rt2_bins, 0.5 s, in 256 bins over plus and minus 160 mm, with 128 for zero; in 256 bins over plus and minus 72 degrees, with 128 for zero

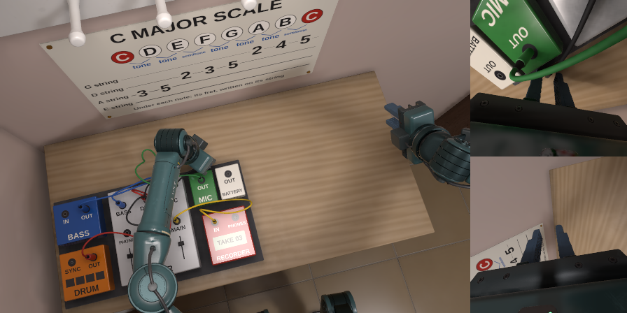R 585 -239 232, 70 1 -71, -70 -12 -70, 26. L 634 187 32, 1 -24 -97, 77 62 -15, 21. Base. Camera 347 155 1039, 27 -5 -96, -23 -97 -1

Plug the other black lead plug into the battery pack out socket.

0 128 128 128 128 128 128 196 128 127 125 128 128 128 255 128 128 128
